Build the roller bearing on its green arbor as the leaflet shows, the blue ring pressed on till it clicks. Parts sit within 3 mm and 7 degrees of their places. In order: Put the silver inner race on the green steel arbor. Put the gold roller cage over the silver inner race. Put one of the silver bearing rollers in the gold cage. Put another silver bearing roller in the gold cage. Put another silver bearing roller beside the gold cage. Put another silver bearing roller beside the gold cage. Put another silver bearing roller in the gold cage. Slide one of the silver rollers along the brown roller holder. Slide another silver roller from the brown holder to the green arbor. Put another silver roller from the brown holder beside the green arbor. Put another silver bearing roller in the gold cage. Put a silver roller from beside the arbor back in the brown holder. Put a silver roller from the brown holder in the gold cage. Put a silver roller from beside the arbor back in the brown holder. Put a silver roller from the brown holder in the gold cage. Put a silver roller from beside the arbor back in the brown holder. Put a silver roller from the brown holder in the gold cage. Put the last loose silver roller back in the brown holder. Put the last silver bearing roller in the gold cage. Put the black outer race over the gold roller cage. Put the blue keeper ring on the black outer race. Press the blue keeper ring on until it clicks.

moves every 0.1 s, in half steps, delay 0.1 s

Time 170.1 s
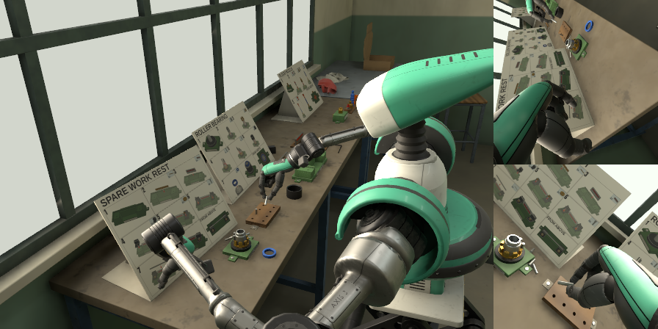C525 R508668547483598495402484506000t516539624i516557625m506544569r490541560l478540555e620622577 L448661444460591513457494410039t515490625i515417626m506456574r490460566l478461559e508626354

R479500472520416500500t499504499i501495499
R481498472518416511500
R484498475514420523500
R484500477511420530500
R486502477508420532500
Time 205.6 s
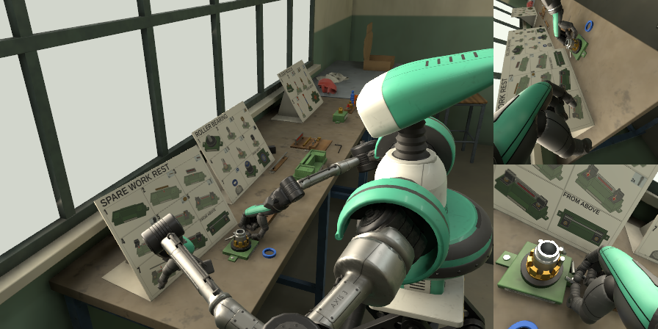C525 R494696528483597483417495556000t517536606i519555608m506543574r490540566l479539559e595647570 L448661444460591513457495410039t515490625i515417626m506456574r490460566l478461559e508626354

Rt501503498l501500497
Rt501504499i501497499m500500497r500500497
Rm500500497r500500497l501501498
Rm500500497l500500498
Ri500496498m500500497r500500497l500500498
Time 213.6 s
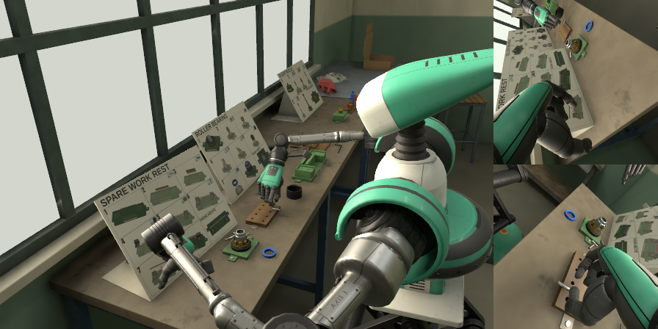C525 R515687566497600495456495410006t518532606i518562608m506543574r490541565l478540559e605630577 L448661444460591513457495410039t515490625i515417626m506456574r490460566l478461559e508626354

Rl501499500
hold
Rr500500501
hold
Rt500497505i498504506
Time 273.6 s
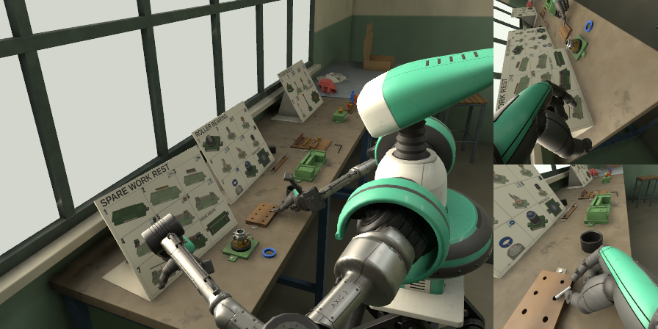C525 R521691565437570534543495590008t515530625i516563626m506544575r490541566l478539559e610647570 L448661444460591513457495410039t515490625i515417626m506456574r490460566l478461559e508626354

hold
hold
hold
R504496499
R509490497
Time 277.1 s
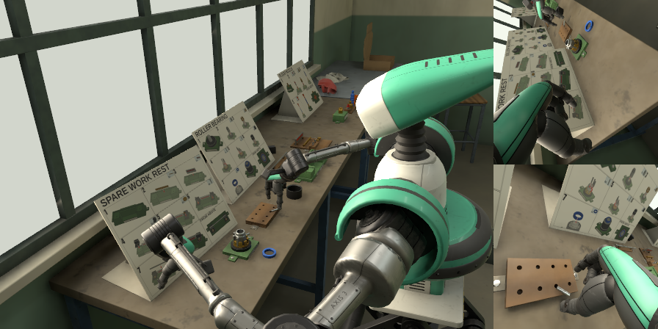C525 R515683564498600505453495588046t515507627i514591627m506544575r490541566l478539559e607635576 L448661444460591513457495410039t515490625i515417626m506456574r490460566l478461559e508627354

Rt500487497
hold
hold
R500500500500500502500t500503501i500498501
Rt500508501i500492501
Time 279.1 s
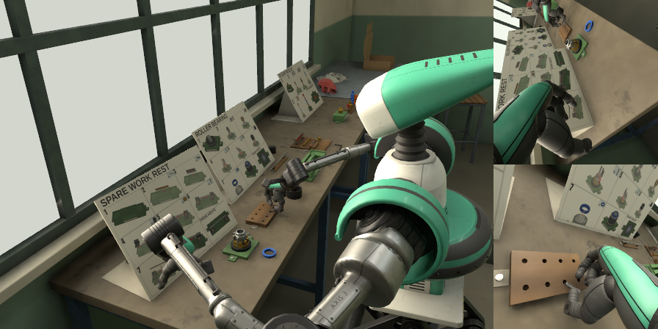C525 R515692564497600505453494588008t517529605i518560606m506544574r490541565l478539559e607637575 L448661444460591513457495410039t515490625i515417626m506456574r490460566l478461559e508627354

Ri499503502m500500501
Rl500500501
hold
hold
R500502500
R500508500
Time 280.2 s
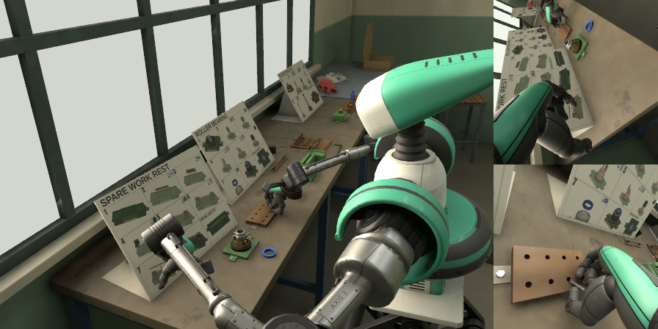C525 R515695564497600505453494588007t517532606i518562608m506544574r490541566l478539559e607639574 L448661444460591513457495410039t515490625i515417626m506456574r490460566l478461559e508627354

hold
hold
Ri500500499
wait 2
Rt501501500
hold
Rt500503500i500498500
Rt500504500i501496500
R500500500500500498500t500504500
Ri500496500
R500500500i500496500
Rt500501500i500496500
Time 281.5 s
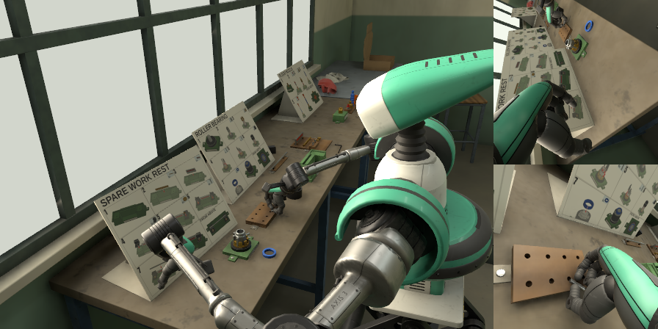C525 R515695564498600505453495588000t518536606i519558607m506543574r490541566l478539559e607639574 L448661444460591513457495410039t515490625i515417626m506456574r490460566l478461559e508627354

Rt500502500i501496500
Ri500500501
Rt500500499i500499499m500500499r500500499
Rt500502498i500497498m500500497r500500497l501501498
hold
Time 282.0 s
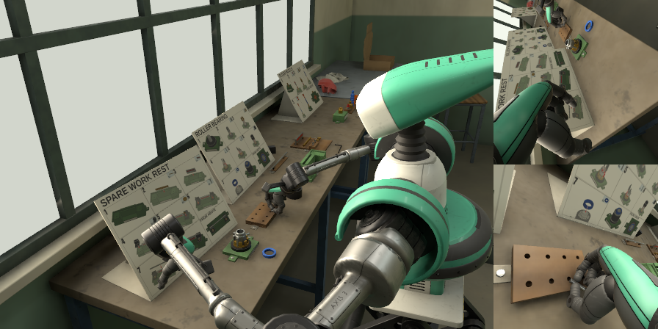C525 R515695564498600505453495588000t518537606i519555608m506544574r490541566l479539559e607639574 L448661444460591513457495410039t515490625i515417626m506456574r490460566l478461559e508627354

R500498500i501496499m500500497r500500497l501500497
R500496500m500500497r499500497l500500498
R500494500t501503499m500500497l500500498
R500492500m500500497r500500497l500500498
Rm500500497l500501498
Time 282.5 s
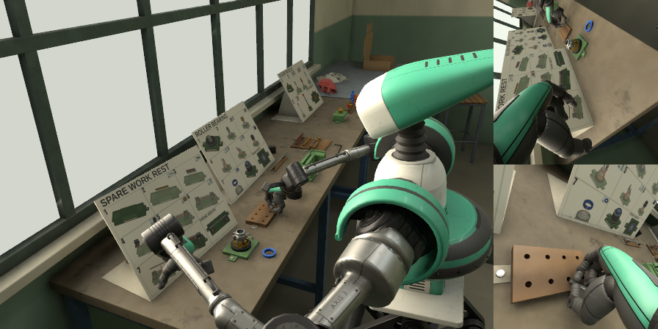C525 R515694564498600505453495588000t518537606i519554608m506544569r490541561l479540555e607638575 L448661444460591513457495410039t515490625i515417626m506456574r490460566l478461559e508627354

Rt500504499m500500497r500501497l500501498
hold
hold
hold
R502500500500510500500
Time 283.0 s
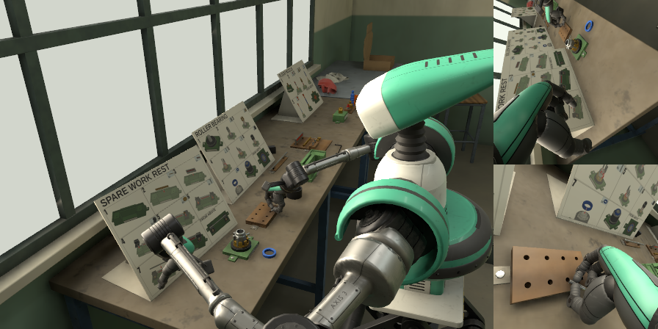C525 R515694564498600505453495588000t518537606i519554608m507544565r490541558l478541553e607638575 L448661444460591513457495410039t515490625i515417626m506456574r490460566l478461559e508627354

R502500500500520500500
R502500500500528500500
R502500500500534500500
R502500500500536500500
R502500500500536500500
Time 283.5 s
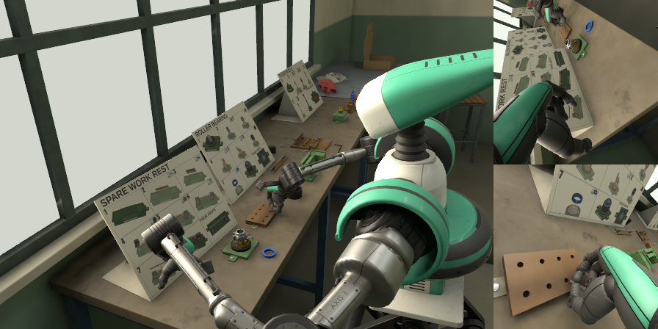C525 R516694564499600505474495596000t518537606i519554608m507544565r490541558l478541553e601643573 L448661444460591513457495410039t515490625i515417626m506456574r490460566l478461559e508627354

R502500500500536500500e465512490
R502500500500538500500
R502498502500536498500
R502500500500536498500
R500500500500536500500e464482499
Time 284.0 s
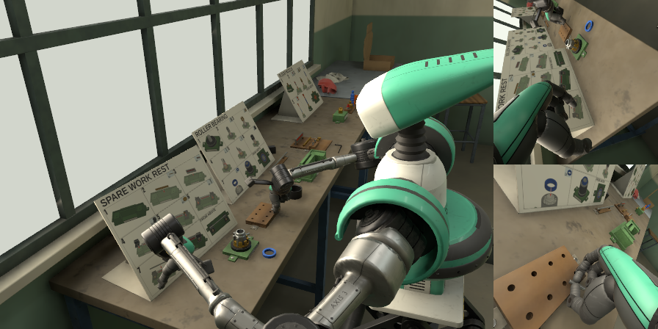C525 R517694564501600504507495600000t518537606i519554608m507544565r490541558l478541553e592647569 L448661444460591513457494410039t515490625i515417626m506456574r490460566l478461559e508626354

R500502500500536500500e459448513
R503500505500536500500e459438515
R504500503500536498500e462450507
R504498503500532498500e469462502
R502498502500524500500e476472500
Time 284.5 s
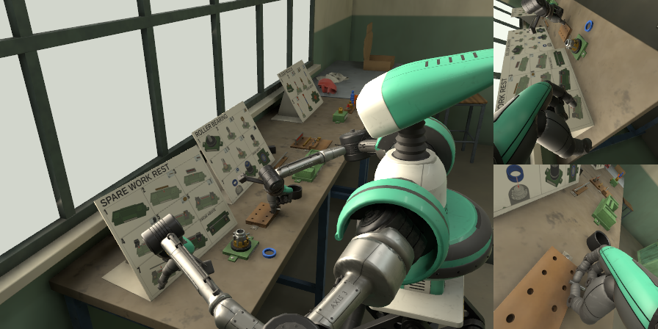C525 R517694565502600505539495592000t518537606i519554608m507544565r490541558l478541553e582634572 L448661444460591513457494410039t515490625i515417626m506456574r490460566l478461559e508626354

R502500502500514500500
R500498500
hold
hold
hold
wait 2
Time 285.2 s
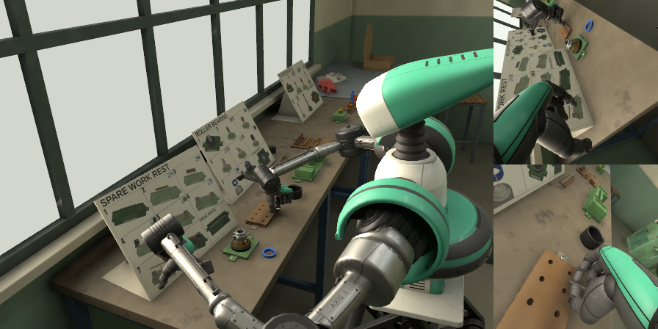C525 R517694565503600504547495588000t518537606i519554608m507544565r490541558l478541553e581633571 L448661444460591513457495410039t515490625i515417626m506456574r490460566l478461559e508626354

R500502500
R500504500
Rt501503498i500496497m500501499r500501499l500501499
R500502500
R500502500
hold
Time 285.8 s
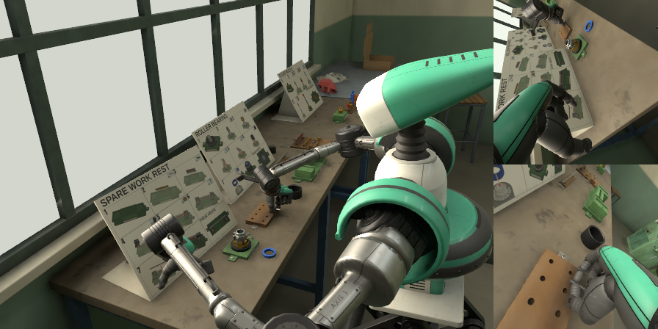C525 R517695565503600504547495588000t518537606i519554608m507545564r490542557l478542552e581633571 L448661444460591513457495410039t515490625i515417626m506456574r490460566l478461559e508626354

hold
hold
hold
hold
R498500500
hold
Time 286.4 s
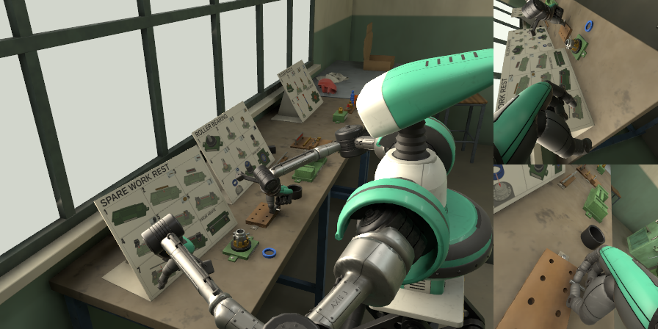C525 R517695565503600504547495588000t518537606i519554608m507545564r490542557l478542552e581633571 L448661444460591513457495410039t515490625i515417626m506456574r490460566l478461559e508626354

hold
hold
hold
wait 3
Rt500502500i500498499
Rt499500500i500499500
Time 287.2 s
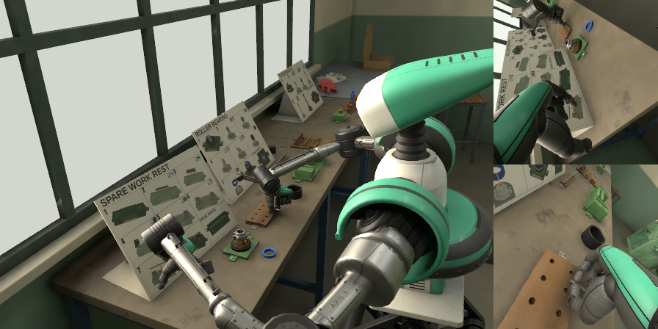C525 R517695565503600504547495588000t518537606i519554608m507545564r490542557l478542552e581633571 L448661444460591513457495410039t515490625i515417626m506456574r490460566l478461559e508626354

Rt500499500i500501500
Rt500498500i500502500
Rt501497500i500503500
Rt500497500i499503500
Rt500496500i499506500m500499504r500499502l500499502
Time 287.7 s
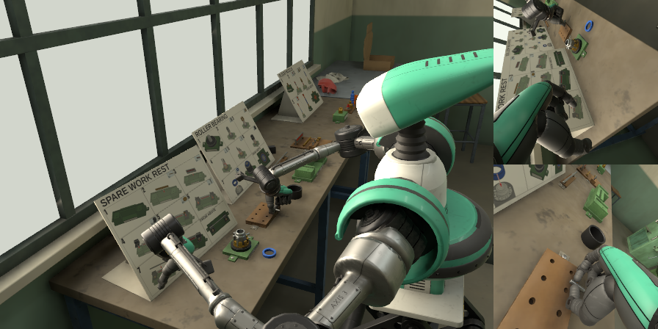C525 R517695565503600504547495588002t518534606i519557608m507545564r490542557l478542552e581633571 L448661444460591513457495410039t515490625i515417626m506456574r490460566l478461559e508626354

Rm500500506r500499504l501497503
Rm500499507l501498503
Rm500500505l500500502
Rr500500502l500500502
Rm500500502
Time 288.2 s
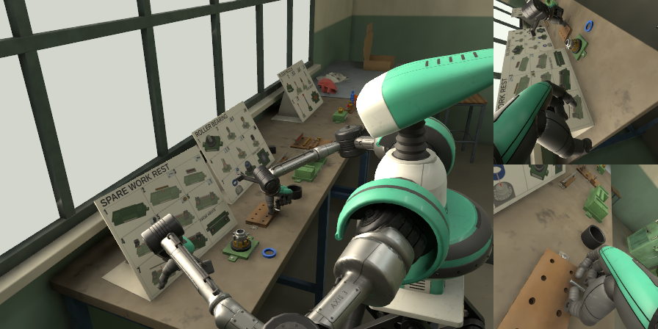C525 R517695565503600504547495588007t518531606i518562608m507544573r490541562l478539557e581633571 L448661444460591513457495410039t515490625i515417626m506456574r490460566l478461559e508626354

Rr500500502l500500502
R500496500r500500502
R500490500r500500502l500500502
R502482500t500501501r500500502e497484504
R502472502l501500501e497470508
R500462502r500499501l501500501e495462507
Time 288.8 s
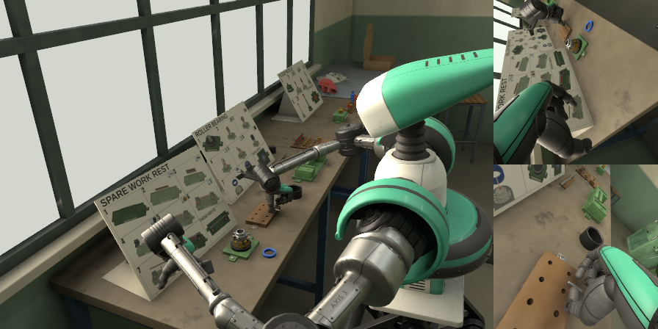C525 R517692565503600504547495588006t518532607i518562608m507543574r490541565l478539559e581632572 L448661444460591513457495410039t515490625i515417626m506456574r490460566l478461559e508626354

R500460500e497460508
R500466500e499464506
R502480500e498482502
R500490500e498494500
Re500498500
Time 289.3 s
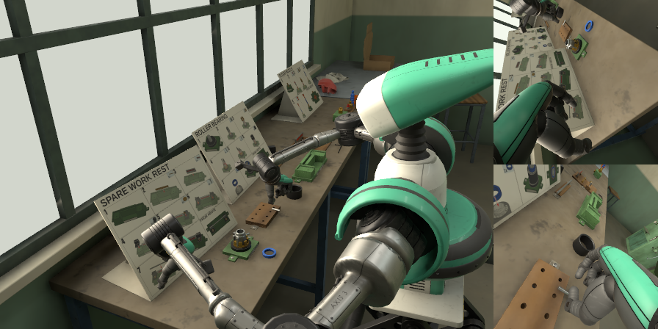C525 R517684565502600504547495588006t518532607i518562608m507543574r490540566l479539560e580623573 L448661444460591513457495410039t515490625i515417626m506456574r490460566l478461559e508626354

hold
hold
Rt500499501i500501502
Rt500492509i498510511
Rt501480516i497526517
Rt499466515i498534513
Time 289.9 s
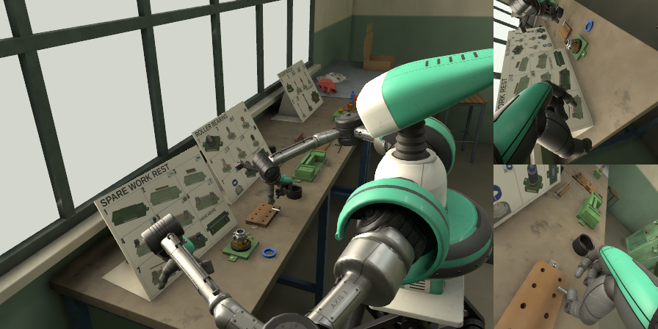C525 R517684565503600504547495588022t518523617i515575621m507543574r490540566l479539560e580623573 L448661444460591513457495410039t515490625i515417626m506456574r490460566l478461559e508626354

Rt498467507i500528504
Rt498478500i501516498
Rt498490498
Ri500503499
hold
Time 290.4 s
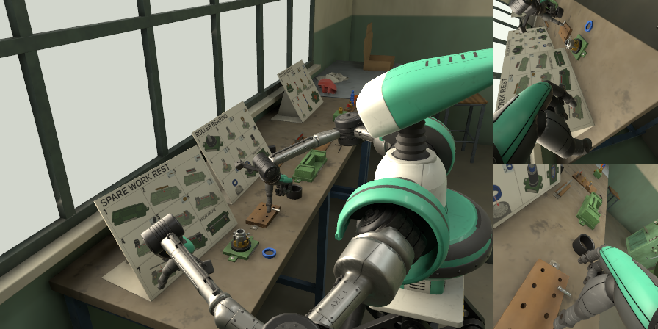C525 R517684565503600504547495588071t516489623i516605624m507543574r490540566l479539560e580623573 L448661444460591513457495410039t515490625i515417626m506456574r490460566l478461559e508626354

R502500498501500504500t499506501i499494501
R505500497508500514500t500511501i500489501
R509500494515502527500t500512501i500489501
R516500491523502539500t500512500i500488500
R518502489528502546500t500511500i500487500
R516502489528502550500t500512500i500488500
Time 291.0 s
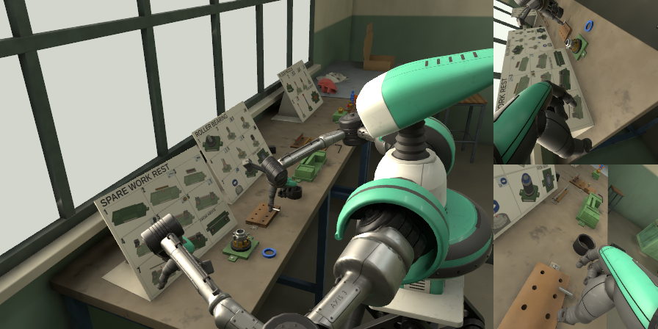C525 R518684564485598515549494587050t515502625i515591625m507543574r490540566l479539560e585624575 L448661444460591513457495410039t515490625i515417626m506456574r490460566l478461559e508626354

R514504488526502547500t500512500i500487500e536530504
R512504490524502545500t500510500i500488500e542568493
R509508494523502541500t500509500i500488500e548586484
R509514496517502531500t500509500i500489500e542576481
R507518495513502521500t500510500i500495500e528556483
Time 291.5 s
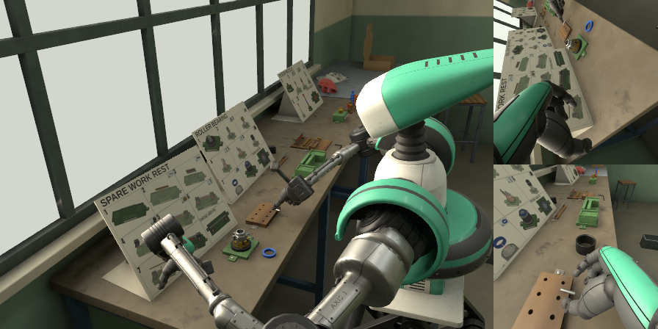C525 R520685562446576537553496585021t515520625i515569625m507543574r490540566l479539560e598640573 L448661444460591514457495410039t515490625i515417626m506456574r490460566l478461559e508626354

R503522494t500506500i500498500e513538486
R501518496t500503499i501494499m500500499r500500499l500500499e504520491
R498510498t500502500i500498500m500500501r499500500l500499500e501510496
R500504500t500503499i500498499m499500500l500500499
Rt499500500i499501500m500500501r500500501l500500501
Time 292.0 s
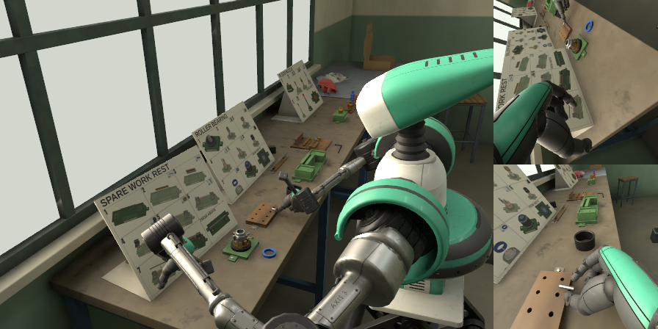C525 R520689562442571541554495584009t515529624i516562625m507543574r490540566l479539559e599646571 L448661444460591513457495410039t515490625i515417626m506456574r490460566l478461559e508627354

Rt500501500i500499500l501500500
Rt500505499i500496499m500500499r500500499l500500499
Rt501507499i501494499m500500497r500500497l501500497
Rt500499500i500502500m499500500r500501500l500500501
Rt499497501i499504501r500500501l500500501
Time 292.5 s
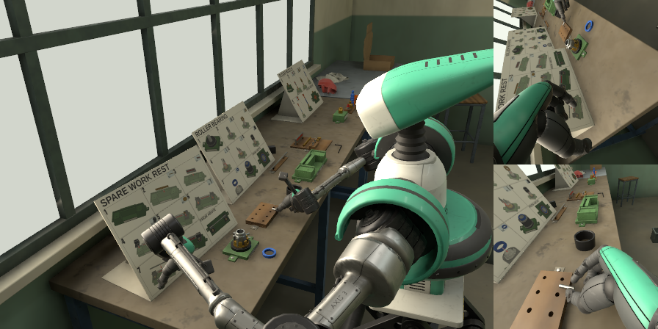C525 R521689562442571541554495584001t516534623i516558624m506543572r490540564l479539558e599645571 L448661444460591513457495410039t515490625i515417626m506456574r490460566l478461559e508626354

R500500500m500500502
R502506502502502500500t500503500i500497500m500500499
R502512502502504500500t500502500i500499500m501500500e503512494
R502514500t500504499i500498499e504516491
R500510498t500499500i500502500m500500501e503514492
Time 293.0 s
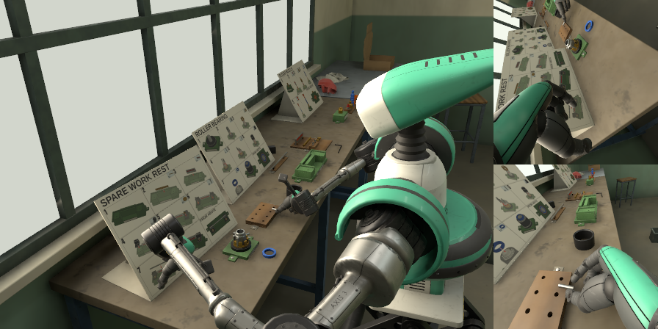C525 R521691562443570542555495583004t515533624i516560625m507543574r490540566l479539559e599647571 L448661444460591513457495410039t515490625i515417626m506456574r490460566l478461559e508626354

Rt500502500i500499500m499500500e501508496
Rt501506499i501495499m500500497r500501498l500501498
Rr500500497l501500497
Rt500497501i500502501m500500499r500500499l501500500
Rm500500502r500500502l500500502
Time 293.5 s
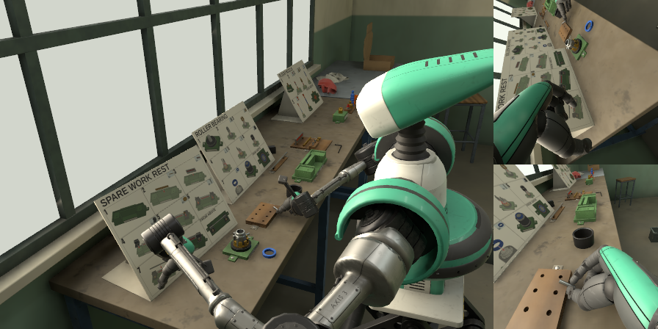C525 R521692562443570542555495583000t516539623i517556624m507543571r490540564l479539557e600648570 L448661444460591513457495410039t515490625i515417626m506456574r490460566l478461559e508626354

Ri499504501r500500502l500500502
Rm500500502
Rr500500501
hold
hold
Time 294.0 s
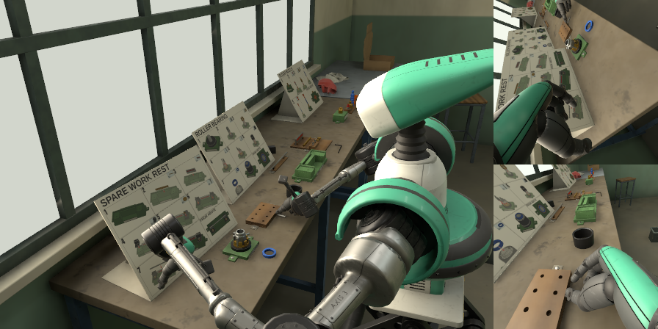C525 R521692562443570542555495583003t515534624i516561625m507543574r490540566l479539559e600648570 L448661444460591513457495410039t515490625i515417626m506456574r490460566l478461559e508626354

Rt499497500
hold
hold
hold
hold
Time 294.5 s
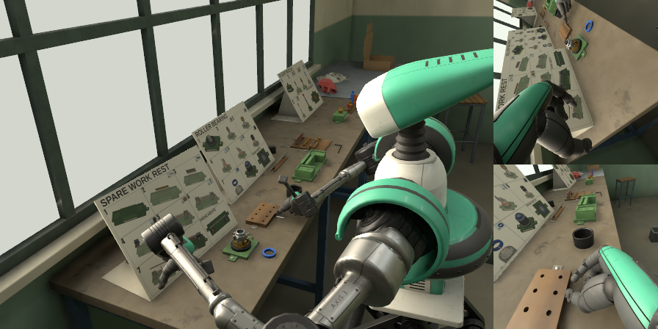C525 R521692562443570542555495583004t515533624i516561625m507543574r490540566l479539559e600648570 L448661444460591513457495410039t515490625i515417626m506456574r490460566l478461559e508626354

hold
hold
Re507512493
Re512520490
R497500495500498500500t500496500i500502500e513530484
R492490486498496502500e528564460
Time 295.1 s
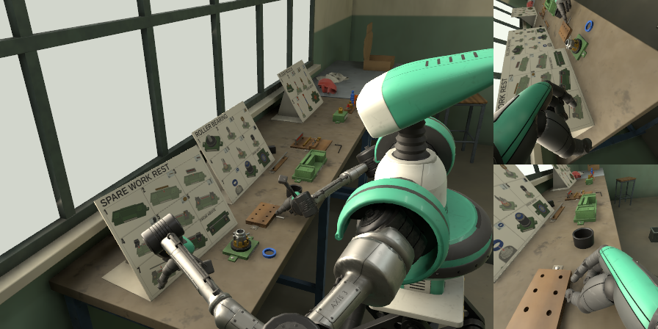C525 R521692562443571542555495584005t515532624i516561625m507543574r490540566l479539559e602652568 L448661444460591513457495410039t515490625i515417626m506456574r490460566l478461559e508626354

R503482492498498500500t500496501e551590432
R514476501499502494500t500500501e548584425
R514472501496500487500t500502500e528572422
R505480497491496480500e508572412
R501490496489494474500e490572399
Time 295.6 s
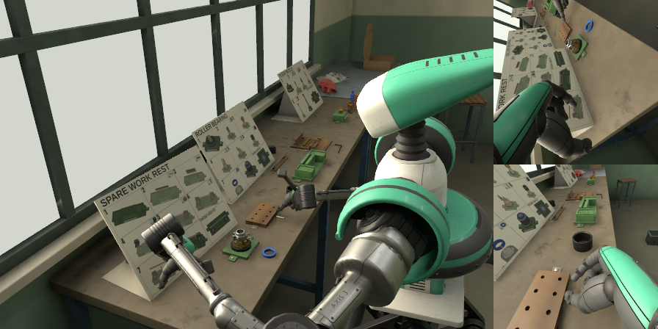C525 R522687560447576538553495585008t515530625i516562625m507543574r490540566l479539559e610669553 L448661444460591513457495410039t515490625i515417626m506456574r490460566l478461559e508626354

R497494495487494469500e473564391
R497494495485494469500e459550389
R497494495485492469500e450536393
R497496495485492469500e443524400
R497496495485494471500e436514407
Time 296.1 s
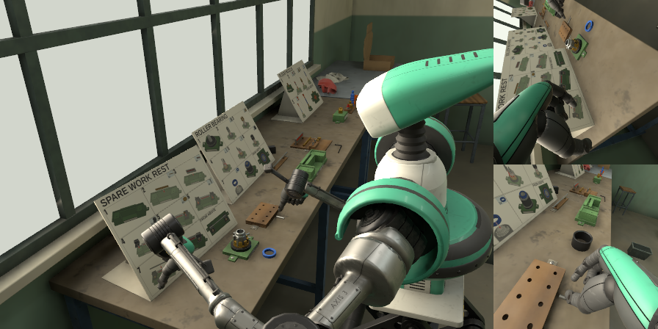C525 R523686558471593521544493589007t515531624i516562625m507543574r490540566l479539559e600685521 L448661444460591513457494410039t515490625i515417626m506456574r490460566l478461559e508626354

R495496495485494471500e434502417
R495496493485492469500e434494427
R495496493487492469500e438486438
R497498493489494474500e447484454
R497498495489496480500e459484468
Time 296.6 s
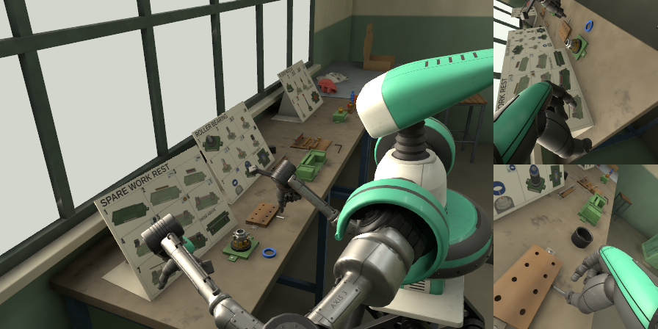C525 R523686556495600508537494593007t515531624i516562625m507543574r490540566l479539559e586684505 L448661444460591513457495410039t515490625i515417626m506456574r490460566l478461559e508626354

R498500498494496489500
R498498500499498496500
hold
hold
hold
Rt500495501i499507502
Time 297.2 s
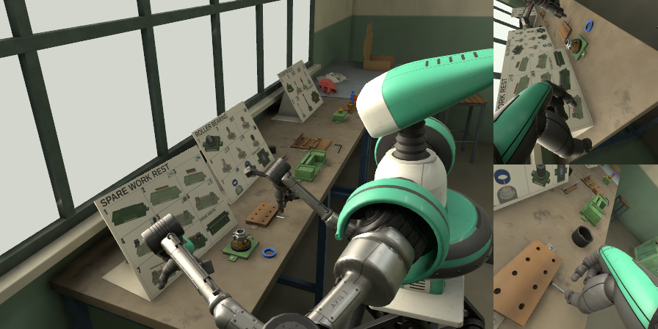C525 R523685556502600505535495594007t515531624i516562625m507543574r490540566l479539559e580682501 L448661444460591513457495410039t515490625i515417626m506456574r490460566l478461559e508626354

Rt500483503i498521503
Rt500468501i499533500
R502500500t501465497i501533496
Rt500474496i501522496
hold
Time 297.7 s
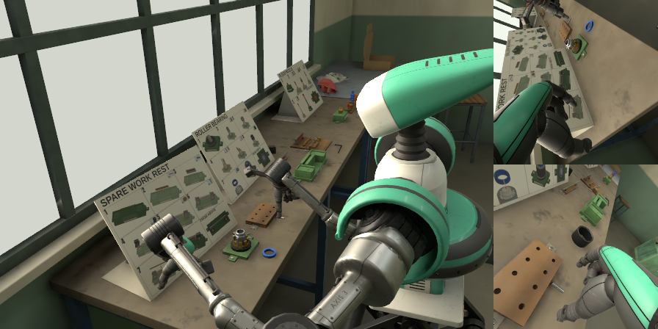C525 R523686556502600505535495594066t515492624i515603624m506543574r490540566l479539559e580682501 L448661444460591513457495410039t515490625i515417626m506456574r490460566l478461559e508626354

Rt500495499
hold
Rt500503501i500492502
Rt500508502i500487502
R500500500502502500500t500513501i500484497
R500502500t500512500i500489493
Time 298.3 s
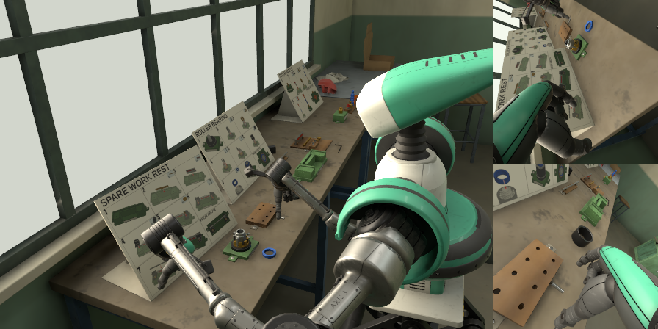C525 R523686556502600505535495593057t515496625i515591625m506543574r490540566l479539559e581682501 L448661444460591513457495410039t515490625i515417626m506456574r490460566l478461559e508626354

R500504500t500509497i500490486
R500506500t500508492i501489486
R500506500t501512484i502489490
R500506500t501510485i502490496e505504505
R500508500t501511490i501490499e507504507
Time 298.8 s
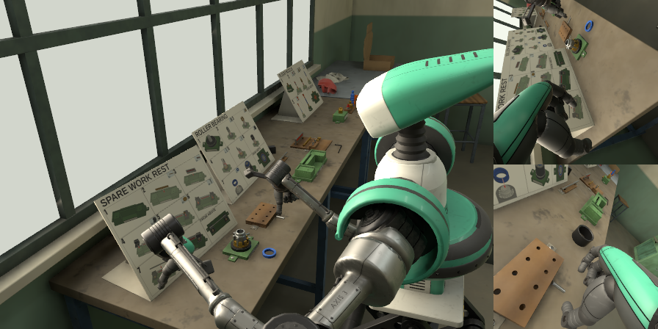C525 R523687556502600505536494593029t516515610i517573608m506543574r490540566l479539559e581682501 L448661444460591513457495410039t515490625i515417626m506456574r490460566l478461559e508626354

R502510500t501510496i500495500e509504508
R502508500t501511499i500495500e507502505
R500510500t501509500i501496500e507502505
R500510500t500505500i500499500e507502507
R500512500t500500499i501494498m500500499r500500499l500500499e509504508
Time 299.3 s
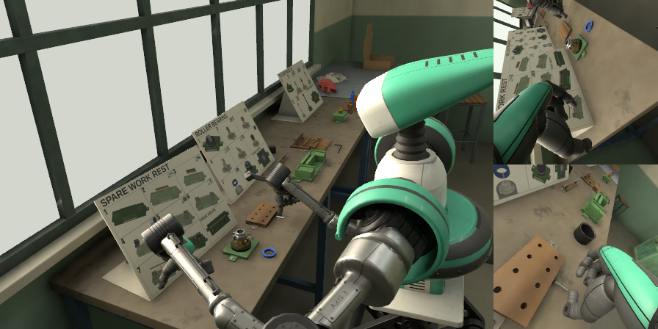C525 R523690556502600505536494593011t518528606i518565608m506543574r490540566l479539559e583683502 L448661444460591513457495410039t515490625i515417626m506456574r490460566l478461559e508626354

R500512500t500497500i500499500m499500500r500500499l500500501e509504508
R500510500t500501500r499500500
Rt501508498i501494498m500500499r500500499l500500499
R500502500t500501500i500501500m501500500r500500501l501500500
Rt500500501m500500501
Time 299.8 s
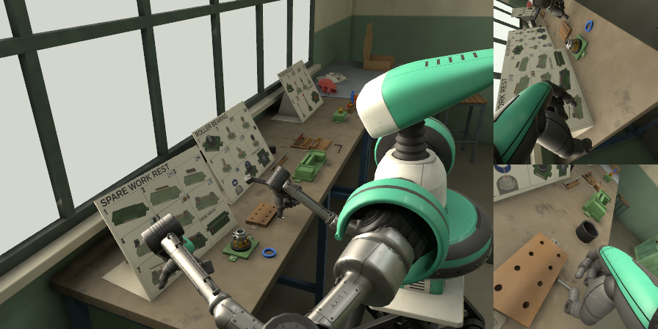C525 R523692556502600505536494593005t518532605i518560606m506543573r490540565l478539559e585684504 L448661444460591513457495410039t515490625i515417626m506456574r490460566l478461559e508626354

Rr500500501
hold
hold
R498506502500504500500i500499501
R495514505500510500500
R493520507498514500500
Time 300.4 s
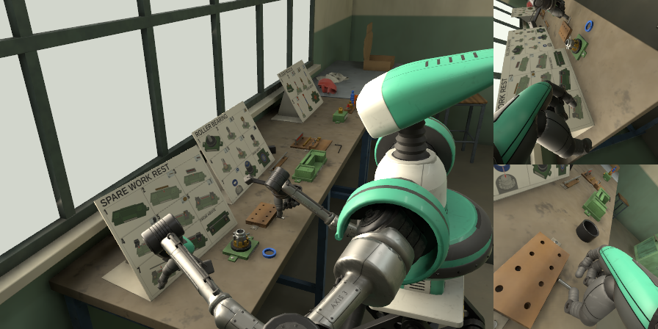C525 R522694556502600505539494592008t517530607i518563608m506543575r490540566l479539560e584683503 L448661444460591513457495410039t515490625i515417626m506456574r490460566l478461559e508626354

R493522507498512502500e491498504
R495520503500508502500e501500508
R500516500e506502509
R500510500e507502507
R500504500
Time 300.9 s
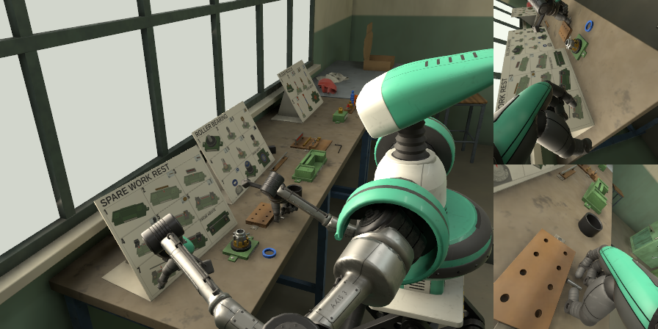C525 R521698557502600505545495589008t518530607i518563608m506543575r490540566l479539560e583683505 L448661444460591513457495410039t515490625i515417626m506456574r490460566l478461559e508626354

hold
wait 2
R502500500
hold
R500502500
hold
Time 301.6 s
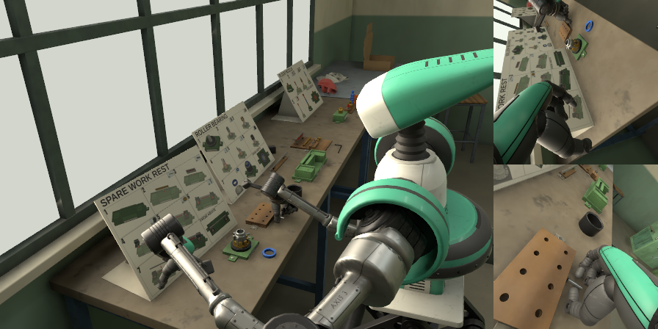C525 R521699557502600505545495589008t518530607i518563608m506543575r490540566l479539560e584683505 L448661444460591513457495410039t515490625i515417626m506456574r490460566l478461559e508626354

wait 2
Rt500505500i500495500
hold
Ri501494500
Ri501494500
Rt500501499i501494499
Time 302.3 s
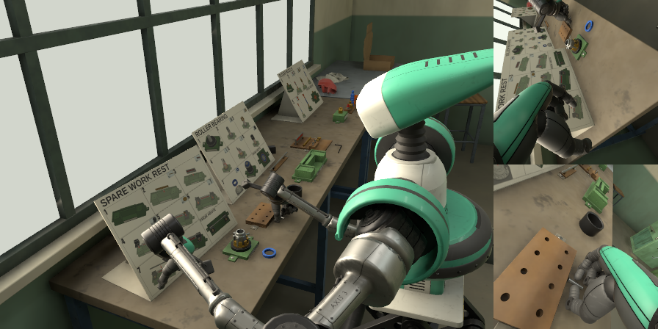C525 R521699557502600505545495589000t518535607i519557609m506543575r490540566l479539560e584683505 L448661444460591513457495410039t515490625i515417626m506456574r490460566l478461559e508626354

Rt500502499i500494499
Rt500503500
Rt500499500i500499499
R502502500t501502498i501497497m500500498r500500498l500500498
Ri501496497m500500497r500500497l500500497
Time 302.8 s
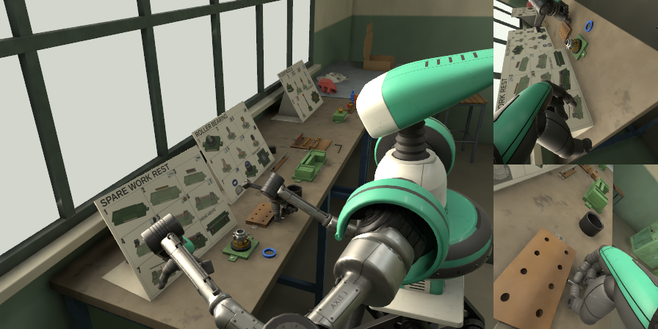C525 R521699557502600505545495589000t517536607i519553609m506543574r490540566l479539560e584683505 L448661444460591513457495410039t515490625i515417626m506456574r490460566l478461559e508626354

Rt500504498m500500497r500500497
R500500500m500500497r500500497l501500497
Rm500500497r500500497
Rm500500497r500500497l501501498
Rm500500497r500500497l500500498
